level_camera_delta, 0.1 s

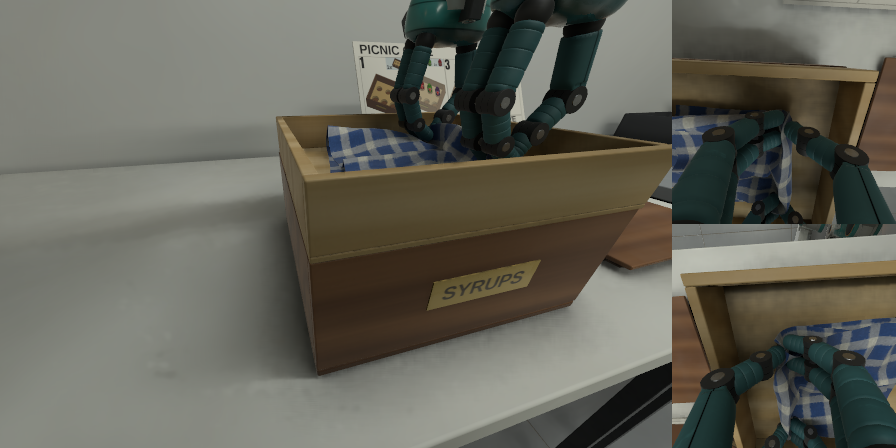R 149 49 214, 0 100 0, -97 0 -26, 0, tips 0 -7 143, 12 7 145, -12 9 145. L 118 48 329, 0 100 0, 97 0 25, 0, tips 0 9 144, 12 -8 145, -12 -9 145. Base. Head 0 30. Camera 987, 0 50 87, 100 0 0

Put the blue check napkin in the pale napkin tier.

R500499500500500500545t500474502i500524501m500523501 L500499500500500500544t500524502i500477501m500477502 B500500500
